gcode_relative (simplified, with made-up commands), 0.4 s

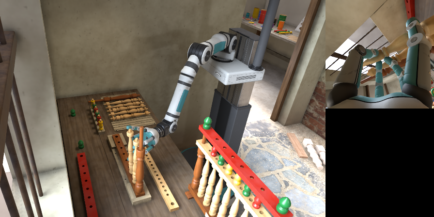R 784 422 205, 91 42 -2, -42 91 2, 21, tips 0 -18 144, 90 -29 145, 12 14 146, -13 14 146, -96 -31 142. Base. Camera 1078 1321 1004, -37 -77 -52, -92 39 7

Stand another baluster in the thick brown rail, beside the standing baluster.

G91 G1 X0.2 Y0.3 Z-6.5 A0.0 B0.0 C0.0 S5.7
M100 (middle) -1.3 0.2 -1.0
M100 (ring) 1.1 0.1 -1.0
